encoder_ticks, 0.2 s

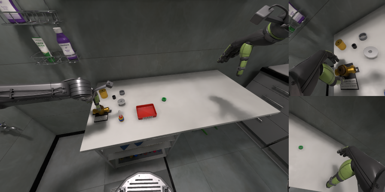R joints 100 66 -59 98 -99 98 -151, 474 -364 306, 0 0 -100, 100 0 0, 96, tips 15 -12 123, 21 106 124, 4 106 125, -13 107 122, -28 104 102. L joints 111 54 -116 122 58 -80 100, 474 256 78, 0 1 -100, -88 -47 -1, 54, tips 15 -12 125, 23 -80 125, 6 -82 125, -10 -40 66, -22 -39 60. Torso joints 305. Camera 104 -2 494, 72 -1 -69, -2 -100 0
3190,2799,1377,3169,916,3162,329,96,15,-12,123,21,106,124,4,106,125,-13,107,122,-28,104,102,3310,2665,724,3432,2704,1135,3186,54,15,-12,125,23,-80,125,6,-82,125,-10,-40,66,-22,-39,60,305

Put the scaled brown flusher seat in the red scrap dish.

3190,2800,1377,3169,917,3162,330,96,15,-12,123,21,106,124,4,106,125,-13,107,122,-28,104,102,3289,2607,745,3400,2745,1028,3339,52,15,-11,125,23,-79,125,6,-81,125,-10,-40,66,-21,-39,60,305
